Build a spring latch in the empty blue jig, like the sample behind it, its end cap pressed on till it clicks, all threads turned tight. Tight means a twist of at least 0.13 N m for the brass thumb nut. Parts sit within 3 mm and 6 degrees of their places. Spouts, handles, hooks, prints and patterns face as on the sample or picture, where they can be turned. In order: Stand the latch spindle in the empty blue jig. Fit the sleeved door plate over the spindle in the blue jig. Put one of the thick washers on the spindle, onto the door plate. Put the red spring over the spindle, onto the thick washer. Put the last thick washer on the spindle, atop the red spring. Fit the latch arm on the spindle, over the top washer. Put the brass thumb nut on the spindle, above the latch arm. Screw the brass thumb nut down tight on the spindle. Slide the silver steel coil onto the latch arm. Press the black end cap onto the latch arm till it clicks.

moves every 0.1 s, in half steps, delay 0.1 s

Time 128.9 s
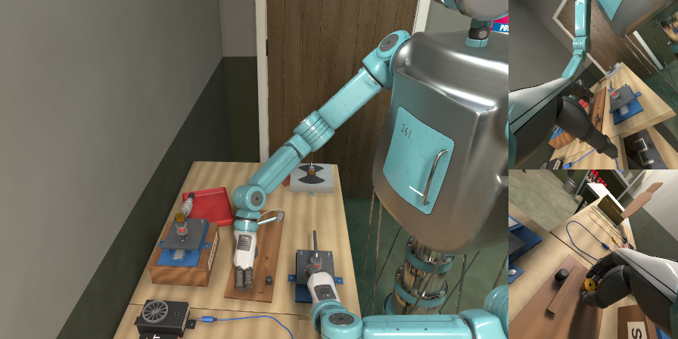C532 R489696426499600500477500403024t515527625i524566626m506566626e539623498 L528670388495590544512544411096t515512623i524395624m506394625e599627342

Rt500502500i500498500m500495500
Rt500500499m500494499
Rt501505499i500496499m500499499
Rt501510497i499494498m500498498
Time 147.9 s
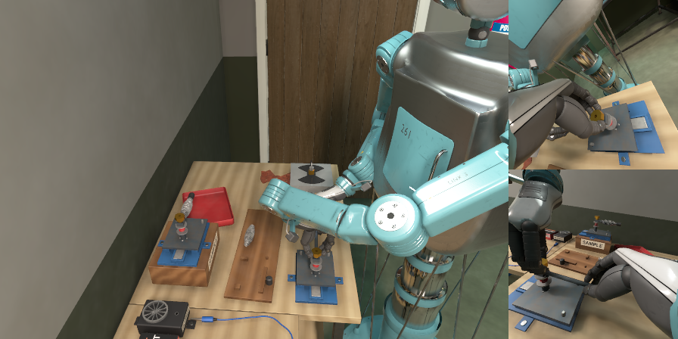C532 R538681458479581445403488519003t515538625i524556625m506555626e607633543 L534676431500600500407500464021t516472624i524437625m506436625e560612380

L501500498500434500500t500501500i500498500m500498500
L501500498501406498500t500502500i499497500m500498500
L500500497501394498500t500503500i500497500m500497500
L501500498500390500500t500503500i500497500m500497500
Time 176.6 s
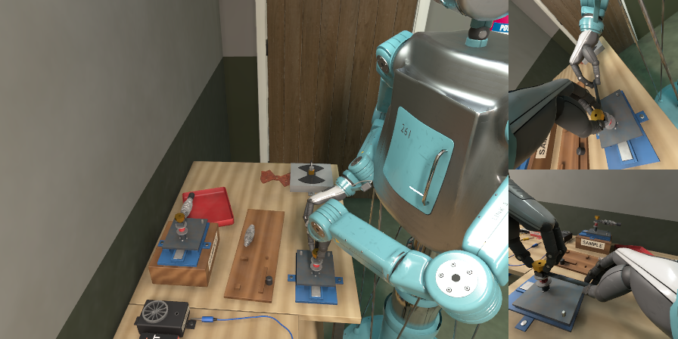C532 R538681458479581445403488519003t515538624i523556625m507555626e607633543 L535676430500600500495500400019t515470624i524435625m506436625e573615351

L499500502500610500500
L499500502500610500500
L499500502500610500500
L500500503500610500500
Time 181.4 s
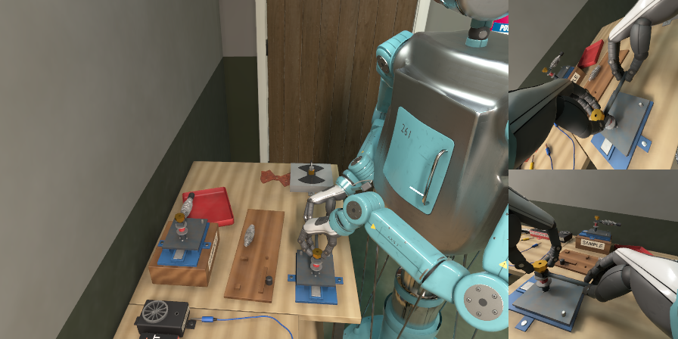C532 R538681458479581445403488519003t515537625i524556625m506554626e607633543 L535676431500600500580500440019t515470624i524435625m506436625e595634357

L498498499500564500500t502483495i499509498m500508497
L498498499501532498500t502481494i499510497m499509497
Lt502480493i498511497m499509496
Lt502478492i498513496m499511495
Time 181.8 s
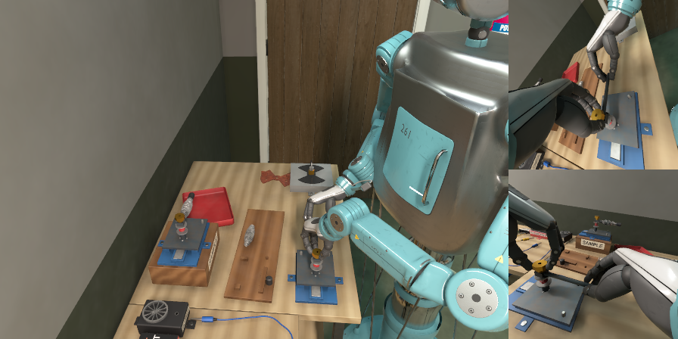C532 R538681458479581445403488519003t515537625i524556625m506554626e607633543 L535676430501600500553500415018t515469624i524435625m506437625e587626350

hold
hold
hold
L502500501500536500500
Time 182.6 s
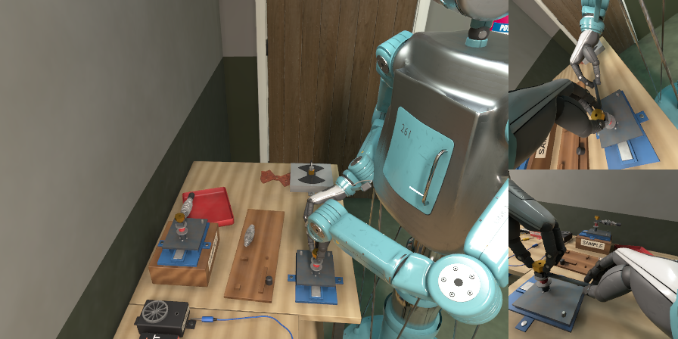C532 R538681458479581445403488519003t515537625i524556625m506554626e607633543 L534676430500600500500500400019t515470624i524435626m506437625e575618351

Lt501478492i498513496m499511496
L500500500500504500500i498512496
hold
Lt502478492
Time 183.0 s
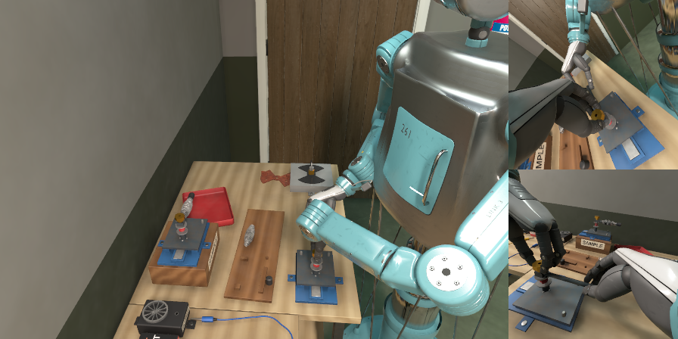C532 R538681458479581445403488519003t515537625i524556625m506554626e607633543 L534676430500600501490501401018t515469624i524436625m506437625e574617353

hold
hold
L500500500500536500500
L500500500499574502500
L499500502500592500500
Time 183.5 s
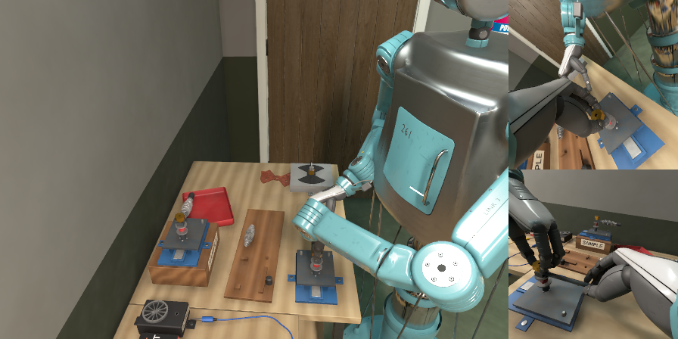C532 R538681458479581445403488519003t515537625i524556625m506554626e607633543 L534676430500600500466500406018t515469624i524436625m505437625e570615357

L499500502500586500500
L500498500500556500500
Lt500481494i498511497m501508497
L500500500t499485495i498509497m501506497
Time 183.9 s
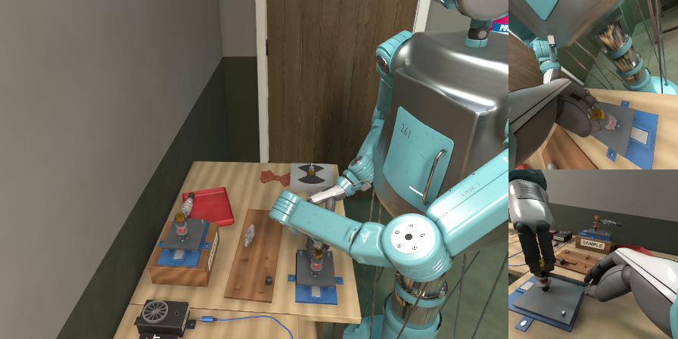C532 R538681458479581445403488519003t515537625i524556625m506554626e607633543 L534676430500600501431501428018t516469624i524436625m505438625e564613367

Lt499483495i498510497m501508497
Lt499480493i498511496m500509496
L500500500500514500500t500478492i498513496m500510496
L500500500500538500500
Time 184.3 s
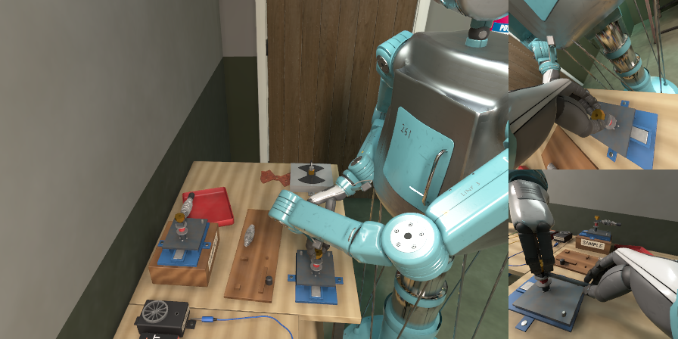C532 R538681458479581445403488519003t515537625i524556625m506554626e607633543 L534676430500600500429500430018t516470624i524436625m506437625e563612368

L500500500500556500500t500478492i498512496
L500500500499562502500
L500500500499550502500
L500500500500526500500
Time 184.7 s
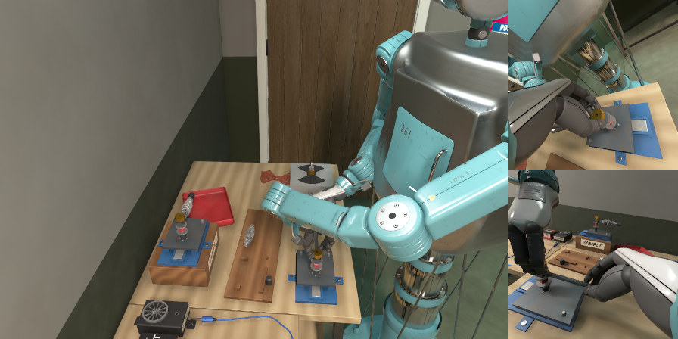C532 R538681458479581445403488519003t515537625i524556625m506554626e607633543 L534676431500600500407500462018t517469624i524436625m506438625e559610379

hold
hold
Rt502510497i499496498m500495497 L500500500500498500500t498483495i498509497m500507497
L500500500500490500500t499494498i499503499m500503499
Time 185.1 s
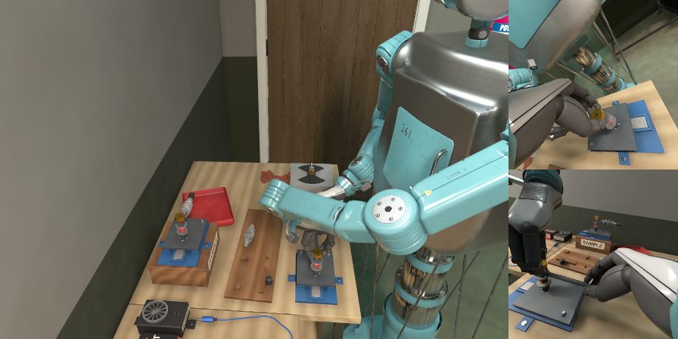C532 R538681458479581445403488519003t515537625i524556625m506554626e607633543 L534676431500600501406500465018t517469624i524436625m506438625e559609380

L501500498500458500500t500501500i500499500m500499500e510506458
L501500498499426502500t500501500i500499500m500499500
L500500497500406500500t501501500i500498500m500498500
L501500498501400498500t501502500i500498500m500498500
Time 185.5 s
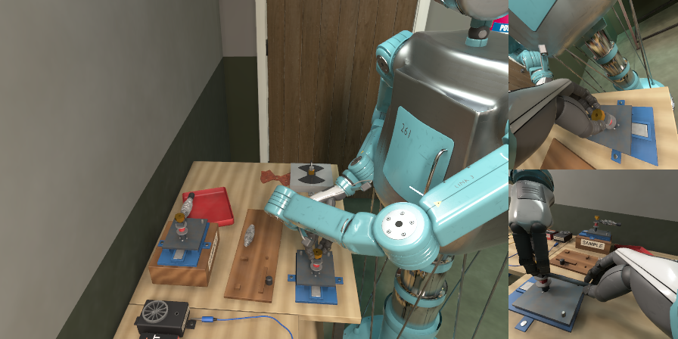C532 R538681458479581445403488519003t516537625i524556625m507555626e607632543 L534676430499600500431499428023t516472624i524434625m506435626e563612367

L501500498500398500500t501504500i500496500m500494500
L501500498500398500500t500505500i500497500m500495499
L500500500500398500500t499503500
L502500501501398498500m500499500
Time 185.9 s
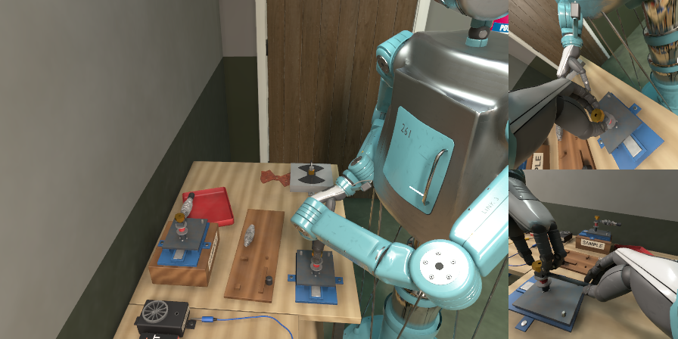C532 R538681458480581445403488519003t516537625i524556625m507555626e607632543 L534676430500600499497499400031t517476624i524430625m506430625e575617352

L503500503503400500500t499500500
L503500500502400501500t499500500
L500500500500398500500
L499500502500396500500
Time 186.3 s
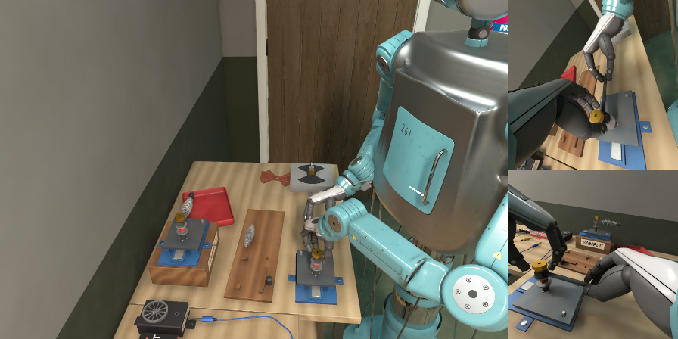C532 R538681458480581445403488519003t516537625i524556625m507555626e607632543 L535676430500600500563500422032t515476624i524430625m506430626e588626350

L499500502500398500500
L500500500500404500500
L500500500499436502500
L500500500497474500500
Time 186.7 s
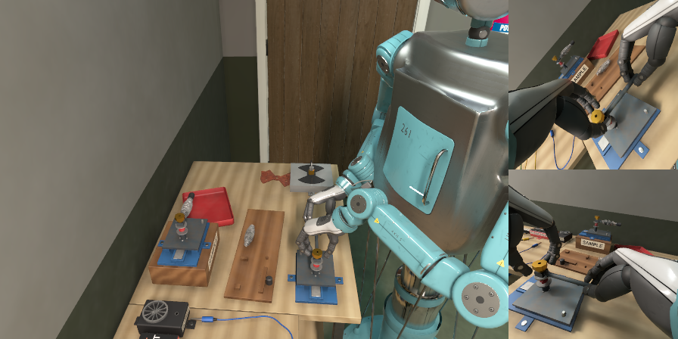C532 R538681458479581445403488519003t516537625i524556625m507555626e607632543 L535676431500600501597500474032t515476624i524430625m506430626e598637362

hold
hold
hold
L500502500500500500500
Lt500497500i500503500m500503500
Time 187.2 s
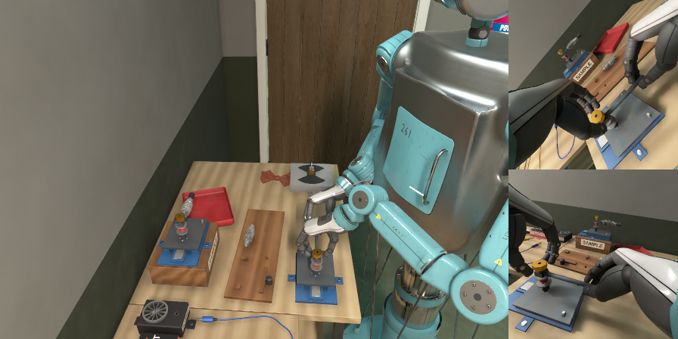C532 R538681458479581445403488519003t516537625i524556625m507555626e607632543 L535676431500600500597500476032t515476624i524430625m506430626e598637363

Lt500495500i500505500m500506500
Li500505500
Lt500496500i500506500m500506500
Lt500496500i500506500m500506500
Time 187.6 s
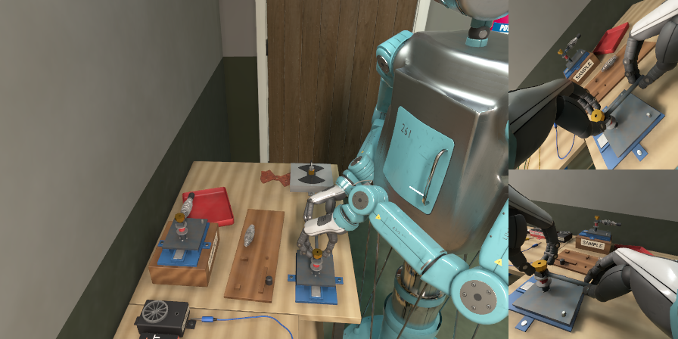C532 R538681458479581445403488519003t516537625i524556625m507555626e607632543 L535676430500600500597500476023t515472624i524434626m506435626e598637363

Lt500497499i499502499m500502499
Lt501488497i499505498m500505497
Lt502479493i498509496m499509495
L502500501500506500500t502477492i498511496m499511495
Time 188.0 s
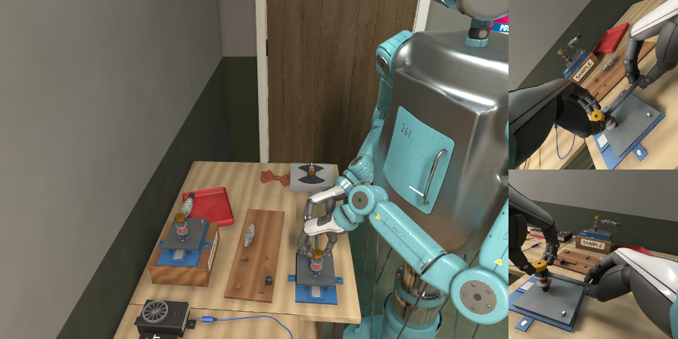C532 R538681458479581445403488519003t516537625i524556625m507555626e607632543 L535676430500600500597500476019t515471624i524436625m506437625e598637363

L500500500500534500500t502477492i498512496
L500498500500566500500t502478493m500511496
L498498499500584500500
L500498500501582498500
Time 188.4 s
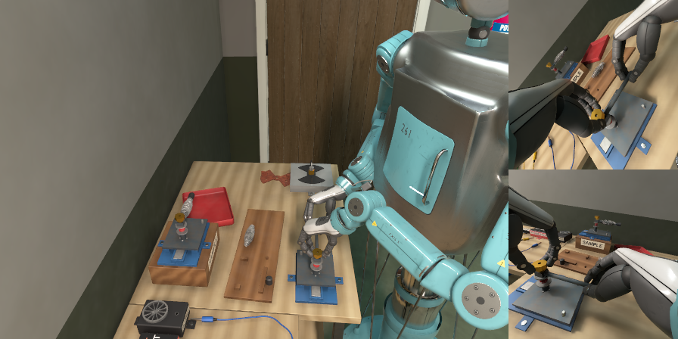C532 R538681458480581445403488519003t516537625i524556624m507554626e607632543 L535676430500600499581500441017t519470624i524436625m506438625e593631354

L500498500503554500500t496479492m500509496e462460464
hold
hold
Lt492479492
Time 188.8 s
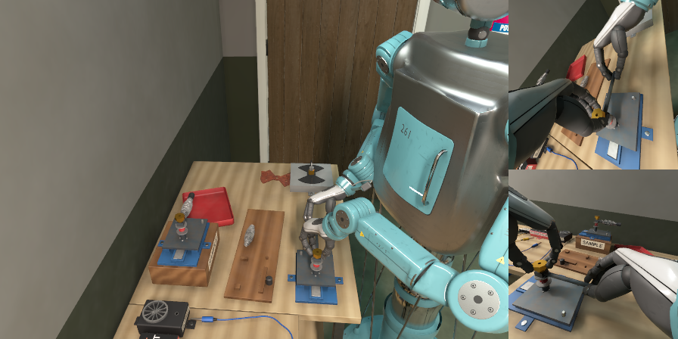C532 R538681458480581445403489519003t516537625i524556624m507554626e607633543 L534676430500600500565500424017t522469624i524436625m505439625e588626350

hold
L502498501500506500500t491479492
L502498501500516500500
L502498501500518500500t490479492
hold
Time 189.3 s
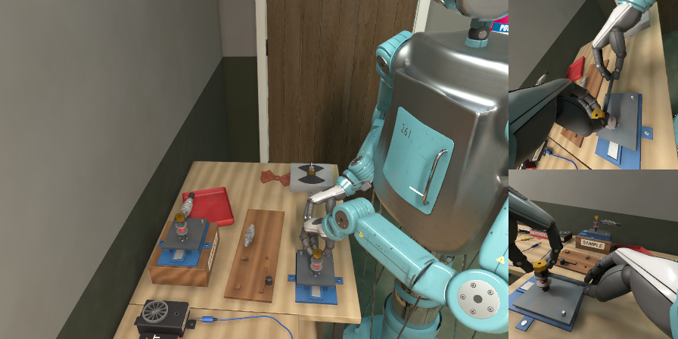C532 R538681458479581445403488519003t516537625i524556624m507554626e607633543 L535676430500600500560500420017t521469624i524436625m505438625e586625349

hold
Lt489480492
hold
L500500500t495485495i499508498m500507497
Lt497495498i500503499m500503499
Lt501500500i500499500m500499500
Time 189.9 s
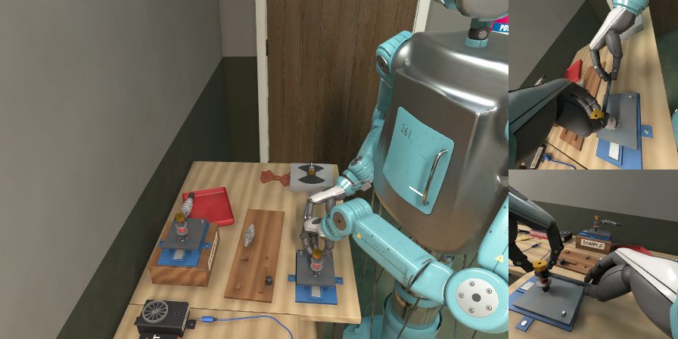C532 R538681458479581445403488519003t516537625i524556624m507554626e607633543 L535676430500600501558500419017t520469624i524437625m505438625e586625349

Rt502511496i499497499 Lt500501500i500499500
Lt499502500i500498500m500498500
Lt499502500i500497500m500498500
Lt498505500i500495500m500494500
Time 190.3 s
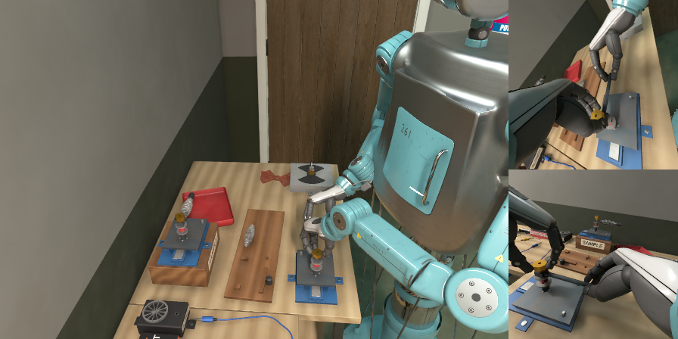C532 R538681458479581445403488519003t516538624i524556625m507555626e607633543 L535676430500600501558500418022t521472624i524435625m505436625e586625349

Lt497505500m501494500
Lt496504500i500497500
Lt496502500
Li500499500
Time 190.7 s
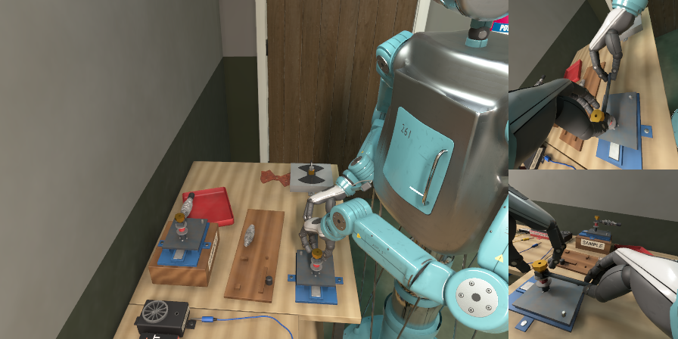C532 R538681458479581445403488519003t516538624i524557625m507555626e607633543 L535676430500600501558500418032t518476624i524430625m506430625e586625349

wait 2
Rt501505499i500498500m500497499
Rt500499500i500499500m500499500
Ri500501500m500501500
Rt500499500i500502500m500502500
Rt500499500i500503500m500503500
Rt500498500i500503500m500503500
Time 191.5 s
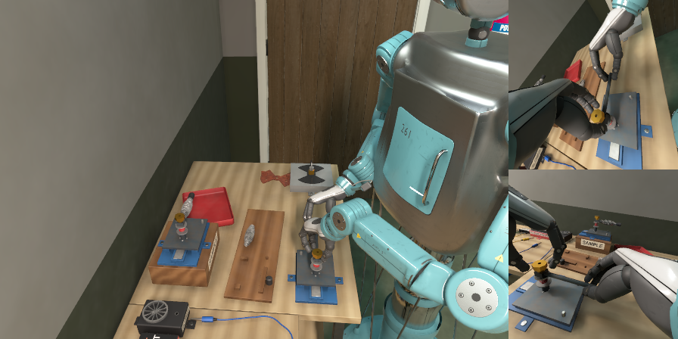C532 R538681458479581445403488519007t515536625i524558625m507557626e607633543 L535676430500600501558500418033t516477624i524429625m506429625e586625349

Rt500492500i500509500m500511499
Rt500487500i500514500m500514499
Rt500487500i500513500m500513499
Ri500507501
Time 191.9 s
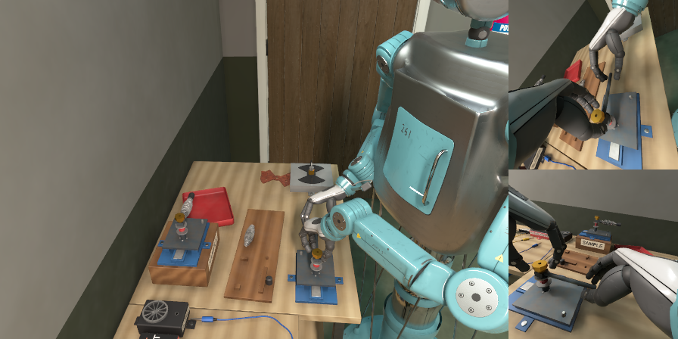C532 R538681458479581445403488519031t515525625i524571625m507570625e607633543 L535676430500600501558500418033t516477624i524429625m506429625e586625349

Ri500502500
hold
hold
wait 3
R500490500 L500490500
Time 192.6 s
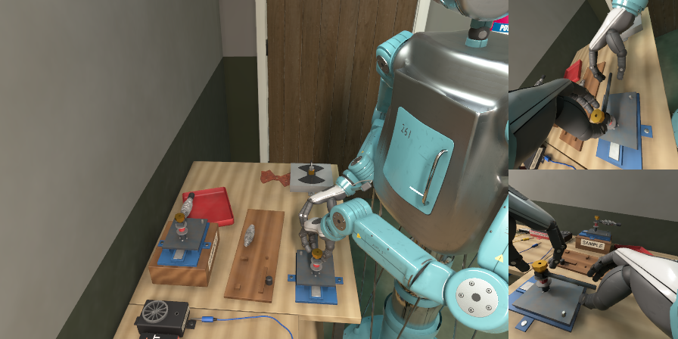C532 R538681458479581445403488519037t515521625i524573625m507573625e607633543 L535676430500600501558500418033t516477624i524429625m506429625e586625349

R500472500 L500472500
R489458504504500501500 L502462489
R467458508513502500500 L505462467
R437468514520506499500e441512491 L508472448505498507500
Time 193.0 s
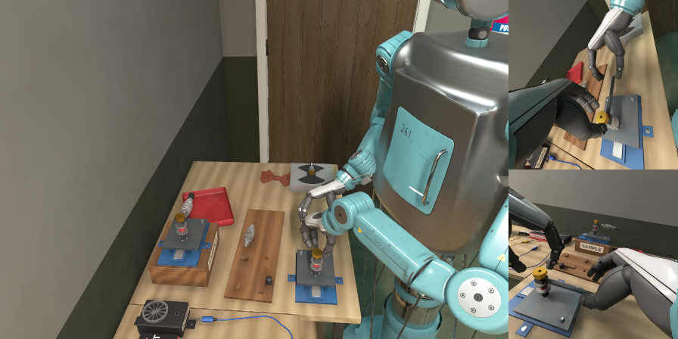C532 R535674459479583448403487520037t515521625i524573625m507573625e604633544 L535669428500600500558500418033t516477624i524429625m506429625e586622346

R414484520525506498500e422518483 L509486444512496516500
R398498526528506498500e413516478 L509500453517494523500
R391506528528504498500e413512475 L509506468520492528500
R390510529524504497500e416504478 L506510481522490530500
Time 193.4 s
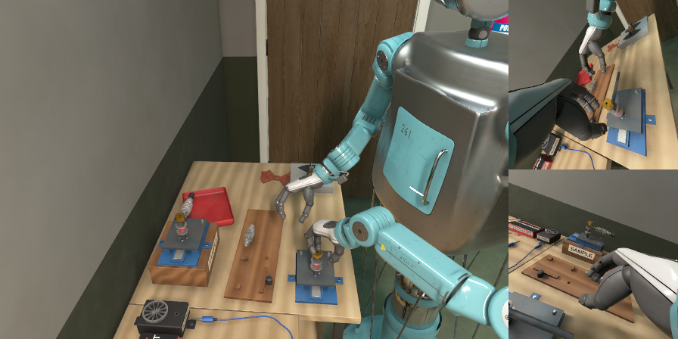C532 R516673465479591466403485521037t515521625i524573625m507573625e587636540 L536668418485598511560518422033t516477624i524429625m506429625e599621335

R392514530519502493500e419498480 L506512490523490531500
R399520529515500492500e425492483 L505512494523492531500
R405526527511500491500e432488484 L505514497522492530500
R426532521507500492500 L504514498522492530500
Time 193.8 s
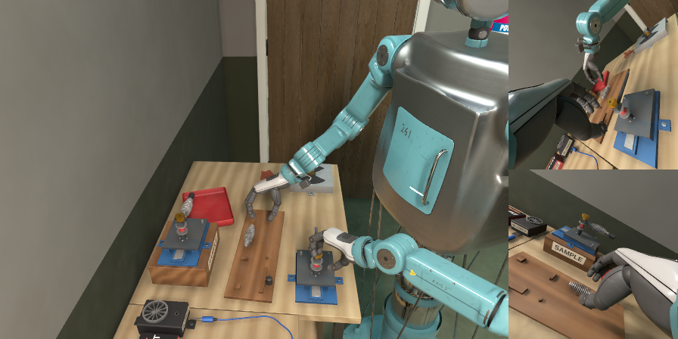C532 R495678471484596477403489520037t515521625i524573625m507573625e571634536 L536670417463589525558543431033t516477624i524429625m506429625e615625335

R460534513 L504512498520492528500
R486528504 L504508498514494520500
L503504500
R500504500
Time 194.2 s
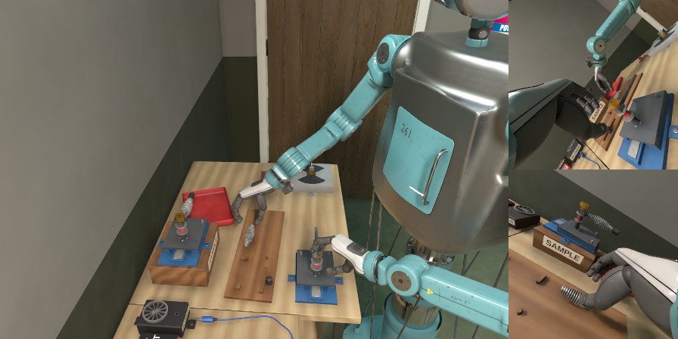C532 R489683473486596478402490520037t515521625i524573625m507573625e568634534 L537672417450580533553558438033t516477624i524429625m506429625e624629339

hold
hold
R500512497499498492500 L500500500
R500526494499498486500
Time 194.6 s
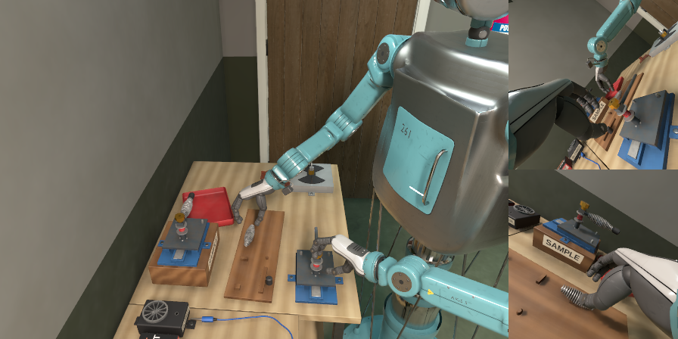C532 R489684473488597478402492519037t515521625i524573625m507573625e568634534 L537672417450580532553558438033t516477624i524429625m506429625e624629339

R498536493499498486500
R500538497498498490500
R500536500500500494500
R500532500
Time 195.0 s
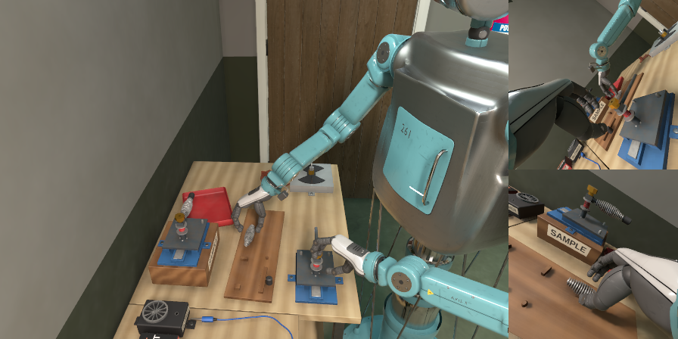C532 R489691472495597477402500518037t515521625i524573625m507573625e566635531 L537672417450580532553558438033t516477624i524429625m506429625e624629339

R500528500
R500522500
hold
hold
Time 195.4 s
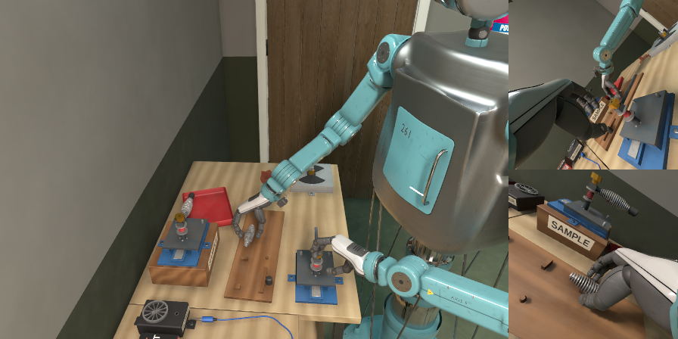C532 R489696472495597477402500519037t515521625i524573625m507573625e567636530 L537672417450580532553558438033t516477624i524429625m506429625e624629339

R500500500
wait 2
Rt500506500i500496500m500495500
hold
Rt500506500i500496500m500495500
Rt500505500i500496500m500495500
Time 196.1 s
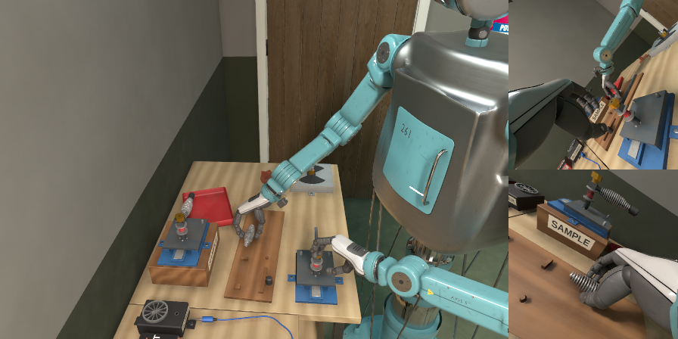C532 R489696472495597477402500519029t515525625i524570625m507569625e567636530 L537672417450580532553558438033t516477624i524429625m506429625e624629339

Rt500505500i500496500m500495500
Rt500502500i500496500m500495500
Rt500500499i500498501m499500500
Rt500506499i499499500m499497499
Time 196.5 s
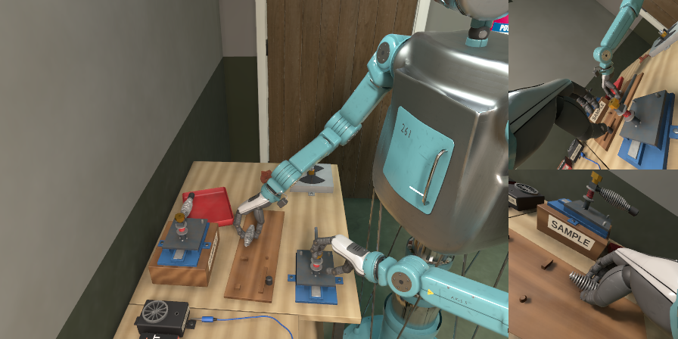C532 R489696472495597477402500519024t515527625i524566626m507566626e567636530 L537672417450580532553558438033t516477624i524429625m506429625e624629339

Rt501512497i499497499m499495498
Rt501515496i499495498m500493497
R500496500
R500490500t501514496i499494498m500492497
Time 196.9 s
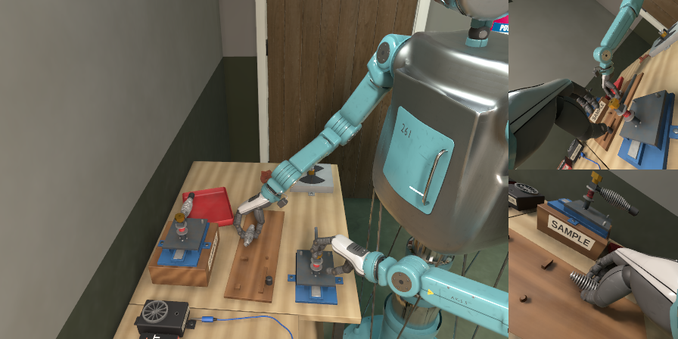C532 R489696472495597477402500519022t516529624i524566625m506566625e567636530 L537672417450580532553558438033t516477624i524429625m506429625e624629339

R500484500
R500478500
R500472500
R500470500
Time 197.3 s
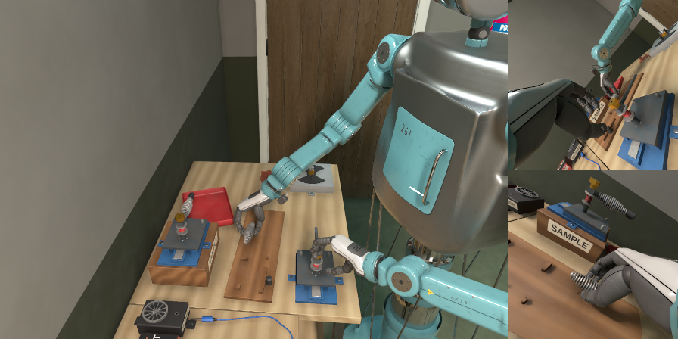C532 R489692472495597477402500519022t516529624i524566625m507566625e567635531 L537672417450580532553558438033t516477624i524429625m506429625e624629339

R500476500
hold
hold
hold
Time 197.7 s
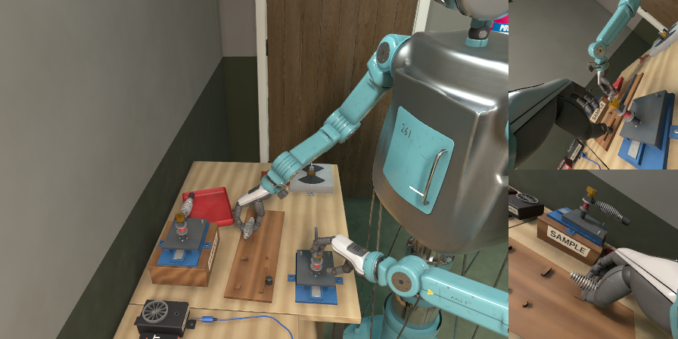C532 R489688472495597477402500519022t516529624i524566625m507566625e566635532 L537672417450580532553558438033t516477624i524429625m506429625e624629339

R519492503500500503500e510496516
R543486508502500504500
R573480513503498505500
R593476515506498505500
R605474517506496502500t500513497
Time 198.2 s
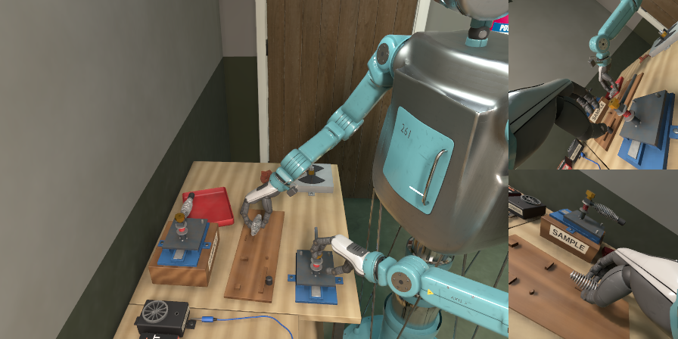C532 R500685474492597478402496518022t516529624i524566625m507566625e575634539 L537672417450580532553558438033t516477624i524429625m506429625e624629339

R609476518504496498500e557482550
R613480519502494491500e550476552
R612486517500494487500e546472548
R606492515500492482500
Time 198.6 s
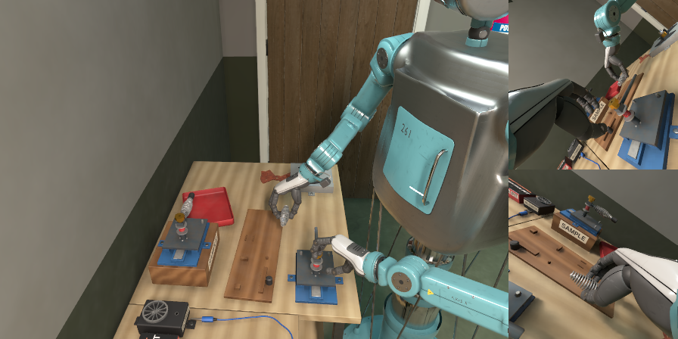C532 R523680477495598481401498514022t515529625i524566625m507565625e586630549 L537672417450580532553558438033t516477624i524429625m506429625e624629339

R594496507499492480500
R560502489499494483500
R525504471
R503504476
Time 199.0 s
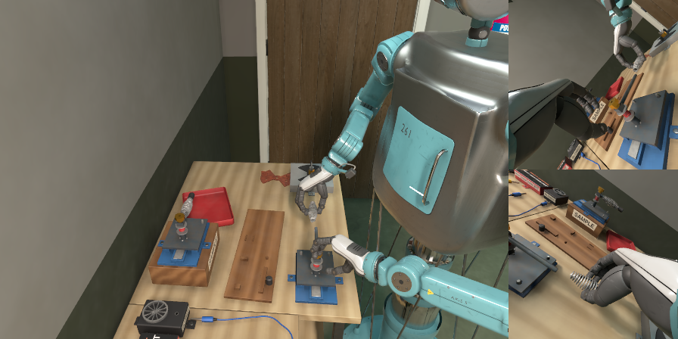C532 R539680477507598480401509510022t515529625i524566625m507565625e591628551 L537672417450580532553558438033t516477624i524429625m506429625e624629339

hold
hold
hold
hold
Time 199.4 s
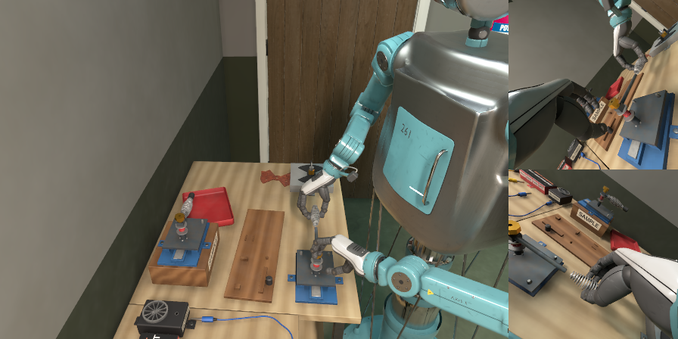C532 R540680475508598480401510510022t515529625i524566625m507565625e591629549 L537672417450580532553558438033t516477624i524429625m506429625e624629339

R500502497497500500500
R500504494496500499500
R501504493496502499500
R501502490497502500500
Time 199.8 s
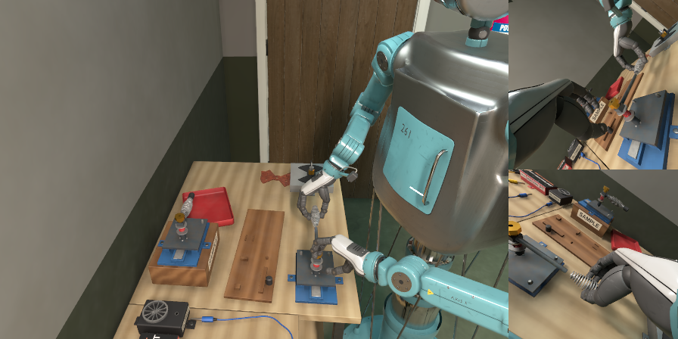C532 R539681474508597478401511510022t515529625i524566625m507565625e591630549 L537672417450580532553558438033t516477624i524429625m506429625e624629339

R499502489
R498500487
R498500487
R499500489
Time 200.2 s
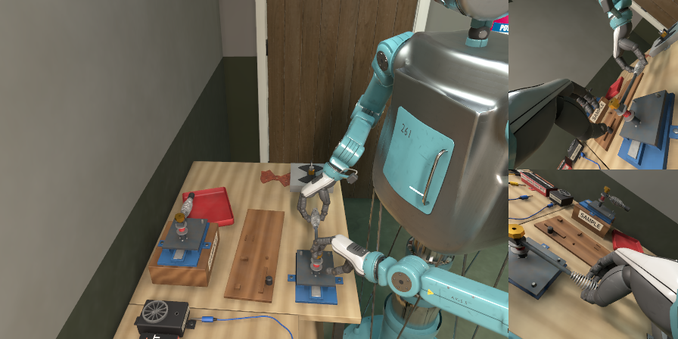C532 R539681471508597477401510510022t515529625i524566625m507565625e591631547 L537672417450580532553558438033t516477624i524429625m506429625e624629339

R501500493
hold
hold
hold
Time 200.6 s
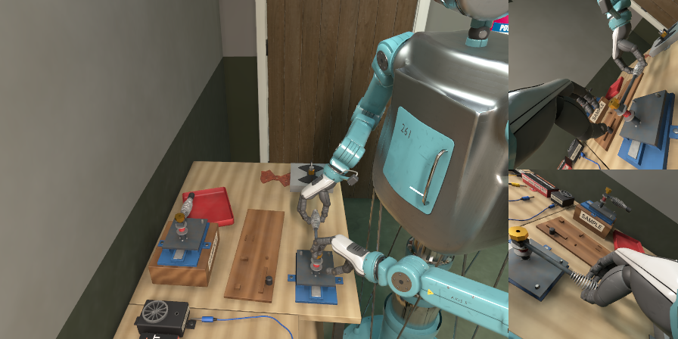C532 R539681470508597477401510510022t515529625i524566625m507565625e591632546 L537672417450580532553558438033t516477624i524429625m506429625e624629339

R497500485
R496500470
R494498461500498500500
R494498458
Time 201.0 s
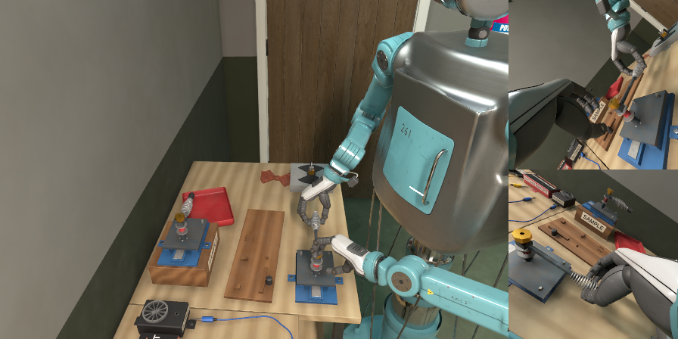C532 R539681467508597477401511510022t515529625i524566625m507565625e591634543 L537672417450580532553558438033t516477624i524429625m506429625e624629339

R496500459e487520463
R496500459e486518464
R496500459
R494500458499498502500
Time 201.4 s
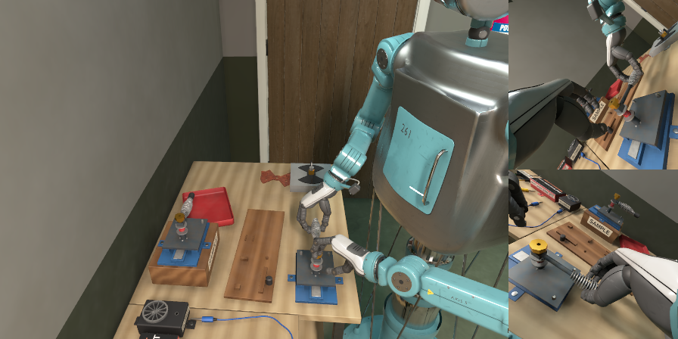C532 R538681459508597477401511510022t515529625i524566625m507565625e588638535 L537672417450580532553558438033t516477624i524429625m506429625e624629339

R494500458
R496500459
R498500466
R498500475t499514496
